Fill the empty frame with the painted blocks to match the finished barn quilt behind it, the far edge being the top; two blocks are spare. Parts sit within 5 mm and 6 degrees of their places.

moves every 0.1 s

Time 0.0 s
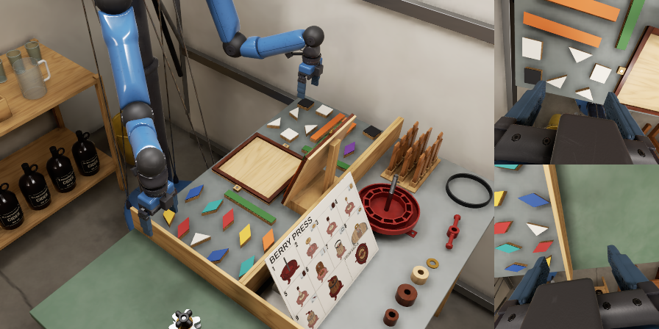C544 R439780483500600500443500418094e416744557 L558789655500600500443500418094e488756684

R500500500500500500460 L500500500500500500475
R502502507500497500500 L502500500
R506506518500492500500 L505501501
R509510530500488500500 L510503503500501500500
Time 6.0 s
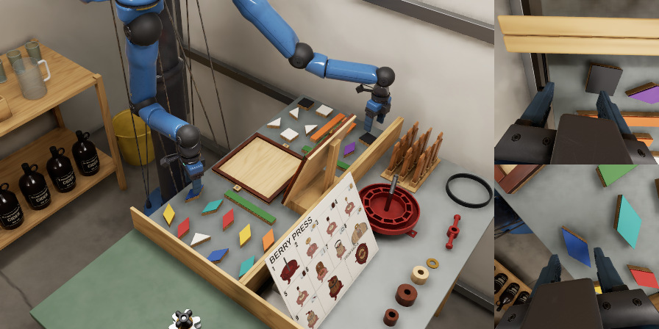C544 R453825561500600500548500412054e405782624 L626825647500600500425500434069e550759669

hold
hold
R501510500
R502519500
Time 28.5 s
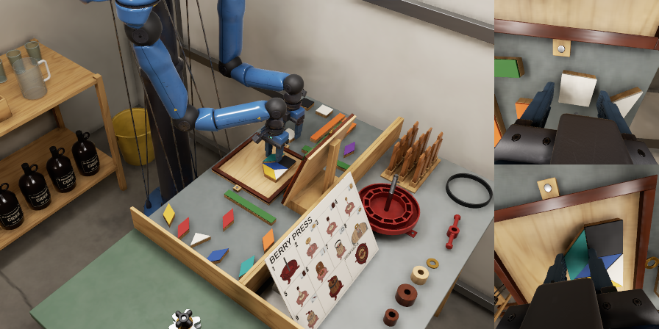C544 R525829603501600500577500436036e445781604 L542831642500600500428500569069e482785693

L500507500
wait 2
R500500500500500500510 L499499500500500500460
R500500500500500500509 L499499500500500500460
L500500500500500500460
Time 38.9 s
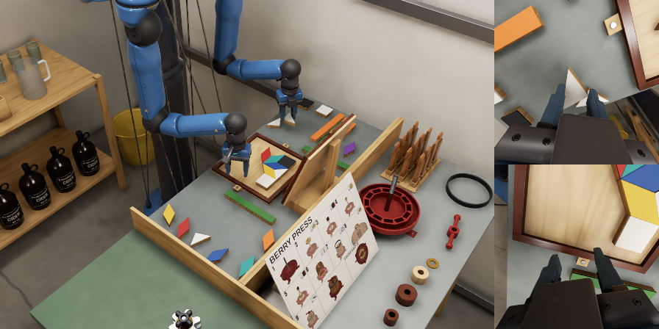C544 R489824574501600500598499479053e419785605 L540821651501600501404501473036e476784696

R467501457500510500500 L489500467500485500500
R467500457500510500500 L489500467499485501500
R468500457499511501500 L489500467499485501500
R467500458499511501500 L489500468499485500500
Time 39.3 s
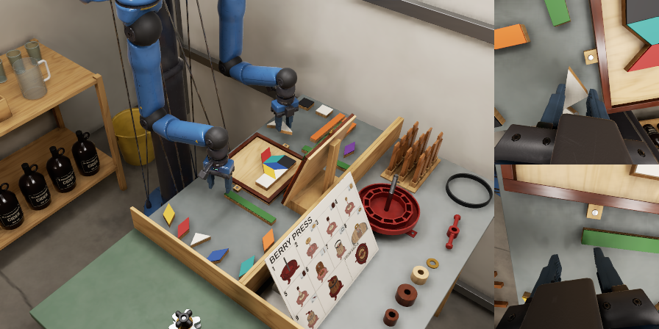C544 R475824556501600501593499463053e416785607 L535821636500600501412500452036e483785694

R467500458499511501500 L490500468499486500500
R467500457499511501500 L490500467500486500500
R468500457499510501500 L489500467500485500500
R467501456500510501500 L489500468499485500500
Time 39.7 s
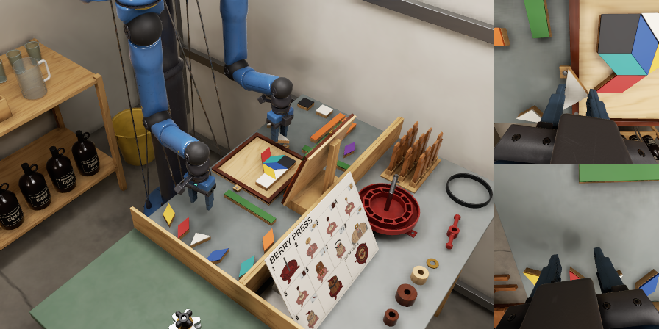C544 R460824537501600500586500449053e420785605 L530821622501600501425501433036e488785687

R467502456500510500500 L490502471499487500500
R469503459499510500500 L492503475499489501500
R477503470499508501500 L494503483500492501500
R486503482499505501500 L496502490500495500500
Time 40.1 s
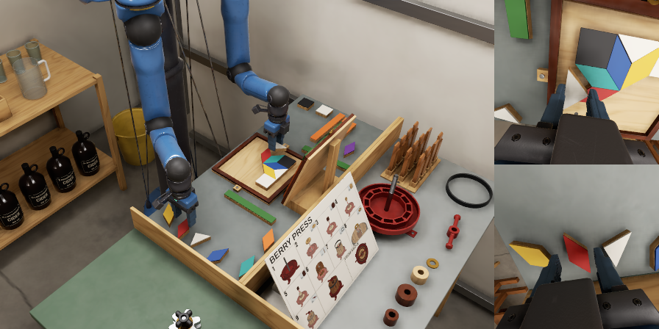C544 R448825522501600501578500438053e423785596 L527823612500600501436500423036e492785681

R494501491
R498500497 L500500500
hold
hold
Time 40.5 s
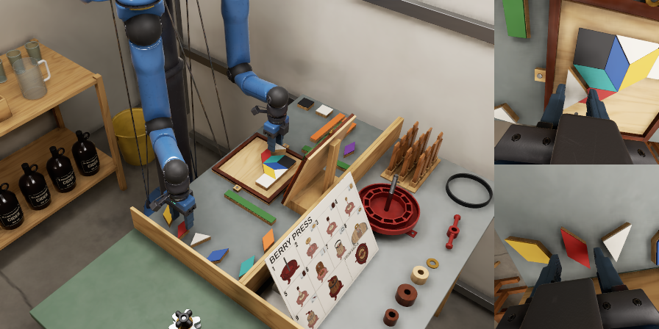C544 R447826521501600500578499437053e423785595 L526823612500600500437500422036e492785681

R501504500 L500504500
R500508500 L500509499
R500510500 L499511499
R500510500 L498511500
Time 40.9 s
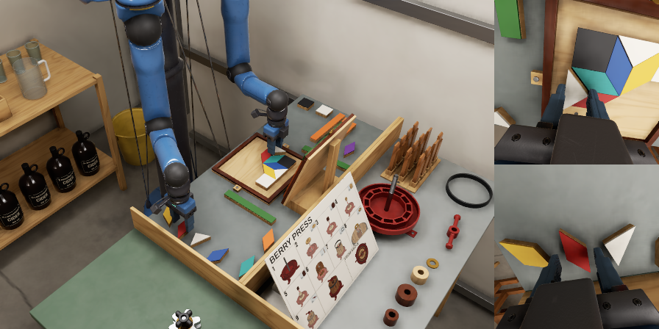C544 R447829521500600500578500437053e423785596 L526827611500600500437500422036e491785681

R500510501 L498509500
R500510500 L499506500
R500506500 L499503499
hold
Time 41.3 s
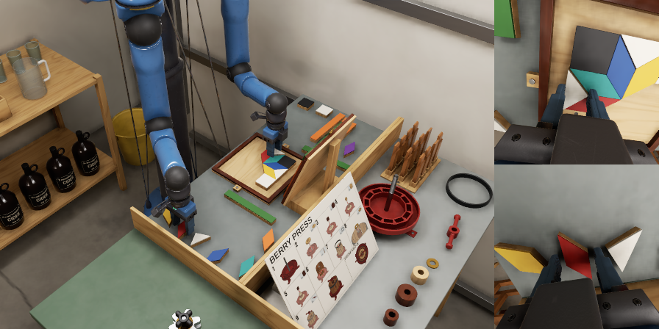C544 R447833521500600500578500437053e423785596 L526829611500600500437500422036e491785682

L500500500
R500500500500500500460 L500500501500500500510
R500500500500500500460
R500499500500500500460
R500499500500500500460
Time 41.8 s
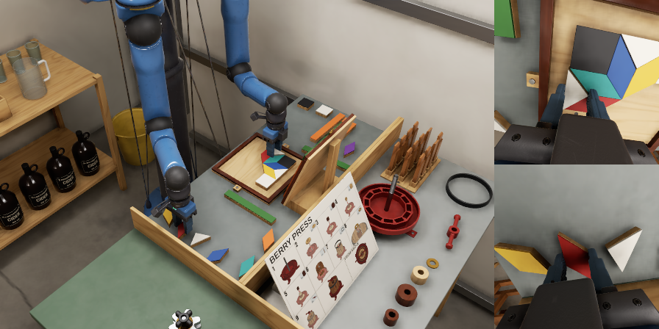C544 R447833521500600500578500437037e423785596 L526829611500600500437500422044e491785682

R500500500500500500463
hold
R500498500 L500498500
R500489500 L500493500
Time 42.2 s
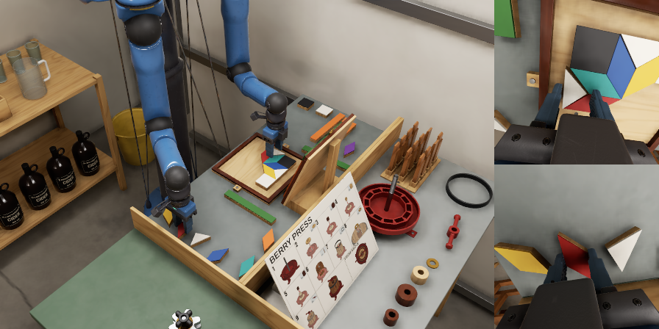C544 R447832521500600500578500437036e423785596 L526829611500600500437500422046e491785682

R500480501 L501488501
R504481505 L505489505
R510487511 L510493513500500500523
R521487522 L520496526
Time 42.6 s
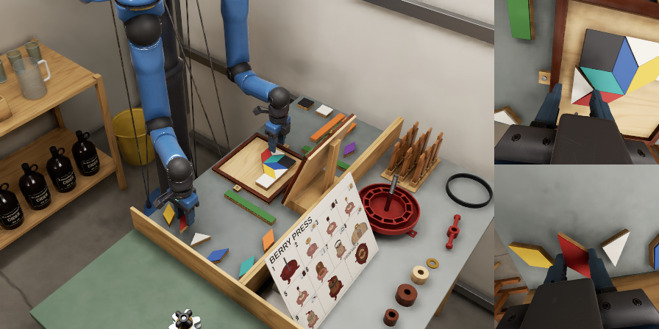C544 R450824524500600500577500437036e423785596 L529825615500600500437500423046e491785682

R531486532 L529496537500499500500
R536491537 L532498541
R537497539 L533500542
R537499539 L533500541
